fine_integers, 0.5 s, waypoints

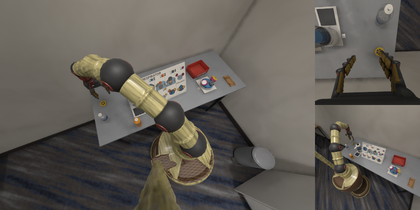R 568 503 190, -1 -2 -100, -15 99 -1, 81. Base. Camera 37 184 934, 40 -11 -91, -25 -97 1
56754,50296,18964,2324,-31247,239,8095,0,0,0

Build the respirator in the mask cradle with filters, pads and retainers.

59434,58220,5699,2354,-31345,26,8096,0,0,0
